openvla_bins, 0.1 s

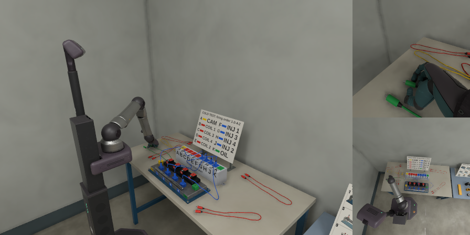R -236 272 2028, -34 73 60, 65 -28 71, 11, tips 17 28 106, 18 65 107, 6 43 73, -10 40 66, -22 39 59. Base. Camera 903, -4 -95 -32

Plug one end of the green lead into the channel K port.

128 128 128 128 128 128 33 128 128 128 128 128 128 128 128 128 128 128 128 128 128 128 128 128 128
